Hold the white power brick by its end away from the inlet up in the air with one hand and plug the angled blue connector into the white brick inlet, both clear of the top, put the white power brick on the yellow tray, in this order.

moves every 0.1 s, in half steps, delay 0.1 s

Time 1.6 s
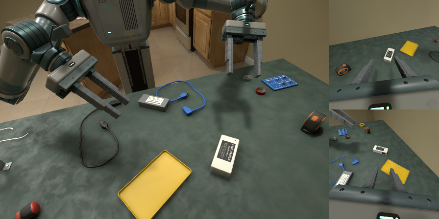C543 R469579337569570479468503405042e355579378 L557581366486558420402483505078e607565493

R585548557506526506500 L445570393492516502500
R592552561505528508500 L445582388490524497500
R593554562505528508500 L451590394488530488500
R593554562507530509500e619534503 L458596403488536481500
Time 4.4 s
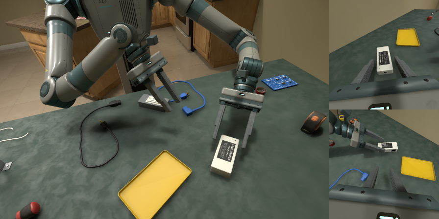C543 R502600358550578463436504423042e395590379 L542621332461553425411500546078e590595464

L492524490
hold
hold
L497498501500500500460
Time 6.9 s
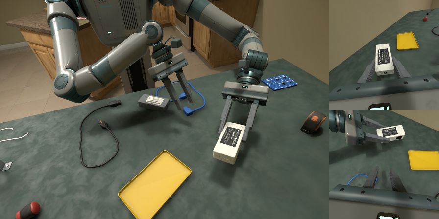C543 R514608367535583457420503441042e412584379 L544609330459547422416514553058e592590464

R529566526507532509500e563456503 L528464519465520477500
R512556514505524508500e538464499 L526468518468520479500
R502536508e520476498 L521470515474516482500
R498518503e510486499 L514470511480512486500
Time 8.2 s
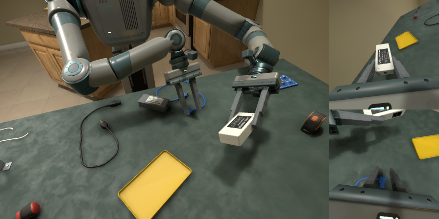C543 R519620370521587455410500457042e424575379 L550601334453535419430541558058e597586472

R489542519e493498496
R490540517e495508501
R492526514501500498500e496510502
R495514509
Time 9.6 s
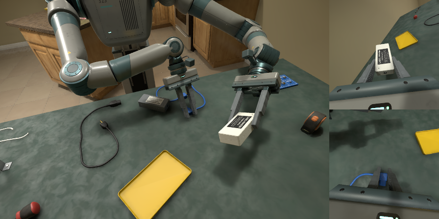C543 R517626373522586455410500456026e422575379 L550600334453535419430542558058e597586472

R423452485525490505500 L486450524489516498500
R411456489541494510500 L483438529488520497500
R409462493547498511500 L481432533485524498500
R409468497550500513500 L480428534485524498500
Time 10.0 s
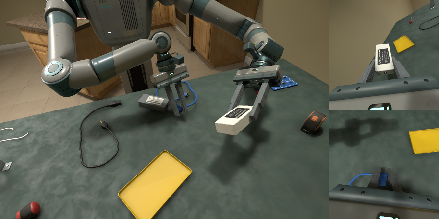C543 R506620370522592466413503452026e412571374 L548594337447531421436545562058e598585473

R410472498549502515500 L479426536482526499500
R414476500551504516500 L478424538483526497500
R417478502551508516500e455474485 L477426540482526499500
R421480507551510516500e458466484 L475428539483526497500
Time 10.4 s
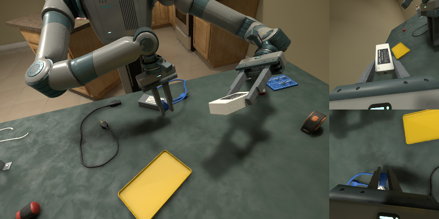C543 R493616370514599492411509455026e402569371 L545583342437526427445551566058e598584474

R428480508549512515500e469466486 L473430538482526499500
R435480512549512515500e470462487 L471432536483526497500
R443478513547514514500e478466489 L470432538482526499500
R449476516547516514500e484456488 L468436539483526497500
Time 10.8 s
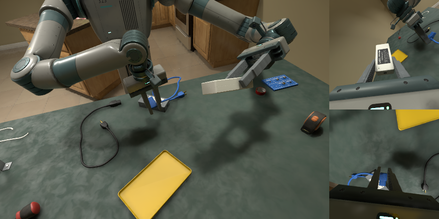C543 R482614371506598517408512463026e395564368 L542573348427521435455558568058e598584473

R458474517547518514500e491468492 L466438538482526499500
R464472521548518512500e494474494 L460442537483526497500
R470470519548520512500e499474495 L457446537483526497500
R476470521547520511500e502482497 L450452538483526497500
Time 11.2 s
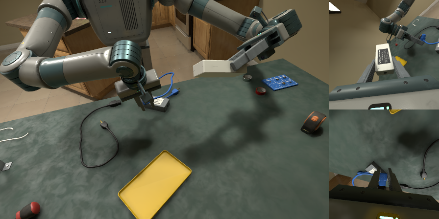C543 R476610373502591541404513475026e393558367 L537564354419517444466565568058e598584471

R480468523547522511500e505494499 L445456537482526499500
R486464524547522511500e507494500 L438464538482524499500
R489462526547522511500e509500501 L432470536483524497500
R495460525546522509500e509504501 L425478537483524497500
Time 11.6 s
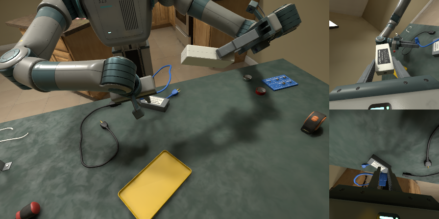C543 R473606377503578562401511490026e392556366 L528558359412514454476571566058e596585467

R499458525546522509500 L419484535483524497500
R504456525547522507500 L415492533483524497500
R507452527547522507500 L412496531483522497500
R510450527547522507500 L410498530484522495500
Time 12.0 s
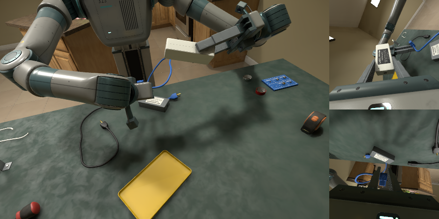C543 R473599380508561579400507504026e392557367 L516556364407512464486577562058e593588462

R511448528547522507500 L410500530484520495500
R514444527549522508500 L413498532484522495500
R517440526547522507500 L418496533484522495500
R520436526550522506500 L431488531486520496500e477508461
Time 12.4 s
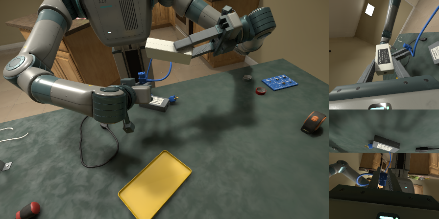C543 R476592384516540590401501517026e392562368 L503557368404512474495582556058e589592457

R521430524548522505500 L444484527488518497500
R522426525548520505500 L459484522489514498500
R522424522546518504500 L471486518491510499500
R518432520540514503500 L481490512496506500500
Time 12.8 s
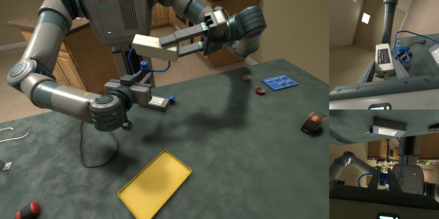C543 R479581388526518595404492527026e390567369 L495555372402513482502586551058e586593451

R515442514533512503500
R508460510
R501476505512504500500
hold
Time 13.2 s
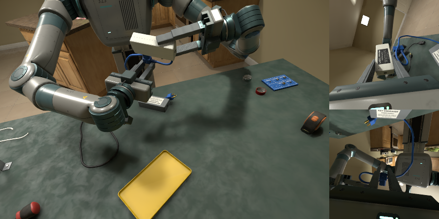C543 R482573390531503595406484531026e388571370 L493554373402513484503587550058e585593450

hold
hold
hold
hold
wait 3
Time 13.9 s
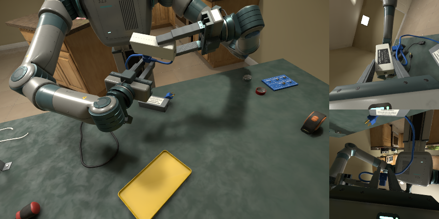C543 R482573390531501595406484531026e388571370 L493554373402513484503587550058e585593450

hold
hold
hold
hold
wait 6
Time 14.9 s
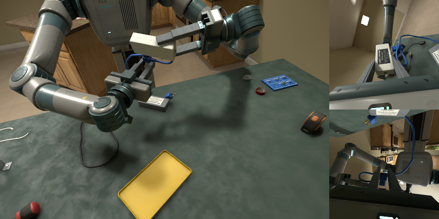C543 R482573390531501595406484531026e388571370 L493554373402513484503587550058e585593450

hold
hold
hold
hold
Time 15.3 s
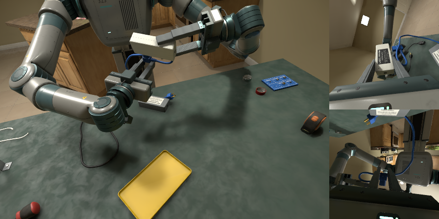C543 R482573390531501595406484531026e388571370 L493554373402513484503587550058e585593450

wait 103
R497490501504502498500
R497484498505502496500
R496482495505502496500
R496482495
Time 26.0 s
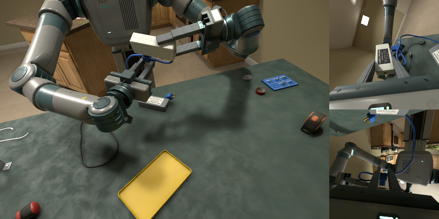C543 R482572389532500595406484532026e388571370 L493554373402513484503587550058e585593450

R496484495
R498484496
hold
hold
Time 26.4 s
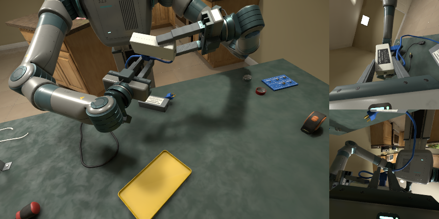C543 R482570388532499595406484532026e388571370 L493554373402513484503587550058e585593450

hold
hold
hold
hold
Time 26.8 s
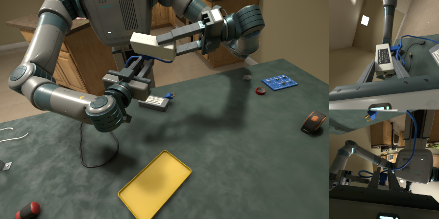C543 R482570388532499595406484532026e388570370 L493554373402513484503587550058e585593450

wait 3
R497490498502502497500 L495500504498502499500
R496482495 L495504504499502497500
R495476492503502495500 L494506506499504495500
R496472491503502495500 L493510508498506492500
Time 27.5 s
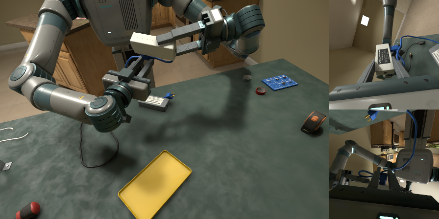C543 R482569388532498595406485532026e388570370 L493554373402513484503587550058e585592450

R497472489 L492514509497506489500
R499472490505502496500 L494514510498506487500
R499472490 L494516510
R499472490 L493518512499508486500
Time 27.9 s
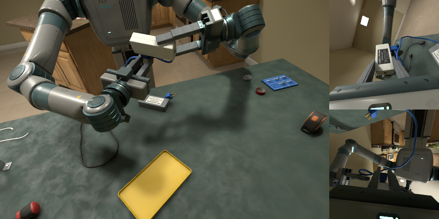C543 R481567387533498595406485532026e388570370 L493554373402513485504587549058e585592449

R497472489 L492520514
R497472489506504494500 L490522513
hold
hold
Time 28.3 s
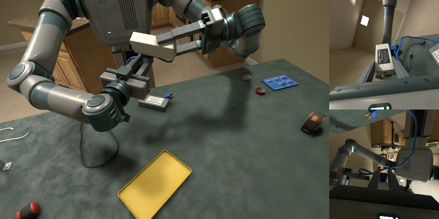C543 R482567386533498595406485532026e388569369 L493554373402513484504587550058e585592449

R498482496503502495500 L493514512497506489500
R498488499502500497500 L495510509500504493500
R499492502501500498500 L496504507499502497500
R498496503 L497500505500500500500
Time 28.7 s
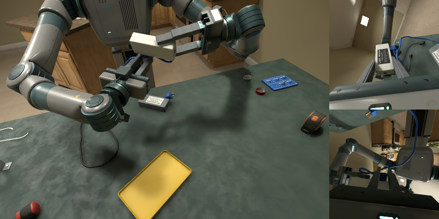C543 R481566386533498594407485532026e388569369 L493554373402513485504587550058e585592449

R498500503500500500500 L496496502501498503500
R499502506498500499500 L497494501500498504500
L497492501
hold
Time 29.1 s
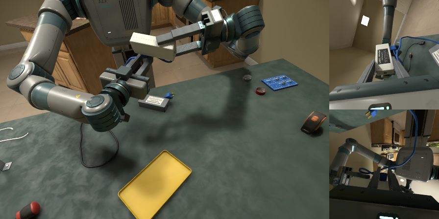C543 R482566387533498594407485532026e388569370 L493555373402512484503587550058e585593450

hold
R498498503 L497494501499498502500
R498498503498500499514 L496496502
L496496502500500500500
R496496502 L496498502500500500500
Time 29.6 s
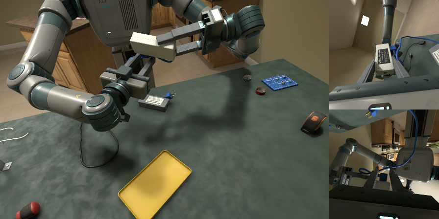C543 R482566387533498594406485532040e388569370 L493554373402512484503587550058e585593450

hold
R495496497
R489496484
R479496469
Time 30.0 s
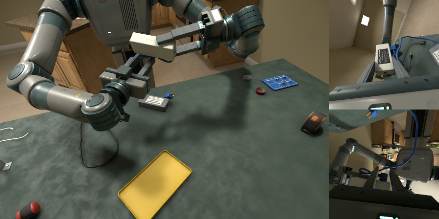C543 R482566386533498594407485532040e388569369 L493554373402512484503587550058e585593450

R452492451
R424486443 L498500503502500501500
R396478459 L499508502509498501500
R379474489 L499518497519494504500
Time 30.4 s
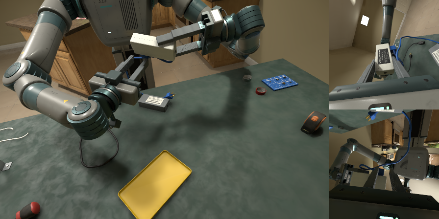C543 R475565379533498594407486533040e386567369 L493555373402513484503587550058e585593450

R371468517 L500534496529488506500
R371466533 L502546492540486507500
R375466538 L503554490544482508500
R383470537 L506558490549482508500
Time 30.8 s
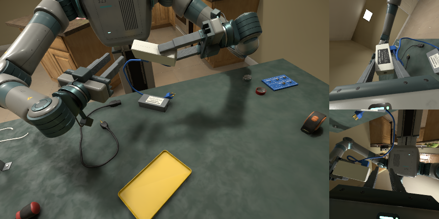C543 R455561380533498594407486533040e369566370 L494560372403513480498578563058e586593453

R402474528 L507560488549482508500
R424480518503498499530 L507560488549482508500
R454488510 L507560488549482508500
L506560490549482508500
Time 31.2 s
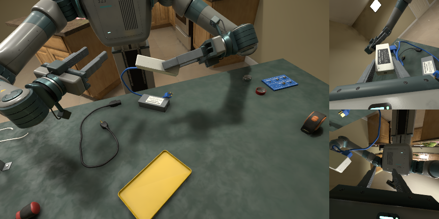C543 R440557384533498594407486533070e351565374 L495571369405516474487556582058e589594460

R491496504500500500500 L506562490549482508500
L506562490549480508500
L506562490549482508500
L506560490549482508500
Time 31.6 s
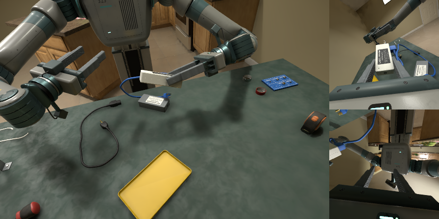C543 R439557385533498594407485533070e350565374 L496580367407519470478535591058e590593462

L507562488547482507500
L506564485548480505500
L503566479548478505500
L501566470548478505500
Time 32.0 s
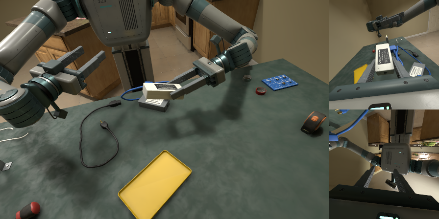C543 R439557385533498594407485533070e350565374 L497590365409525466468509594058e591592464

L496570456546476504500
L491572437542474499500
L483570411534472494500
L474564387523472488500
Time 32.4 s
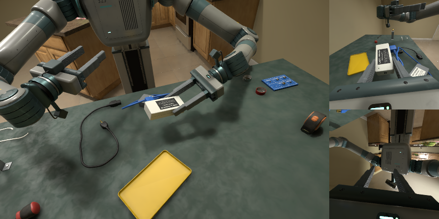C543 R439557385533498594407485533070e350565374 L497602358414533462456486589058e591591461

L468552369510474483500
L463542359501476479500
L461536354494476478500
L461532354493478477500
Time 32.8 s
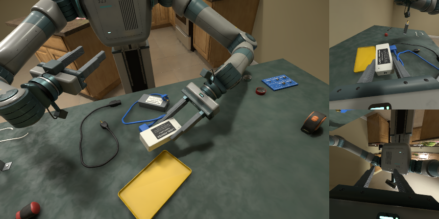C543 R439557384533498594407485533070e350565374 L492611338423543454443484581058e584592447

L462530356493478477500
L463528362492478479500
L469524384492482482500
L476518411495486485500
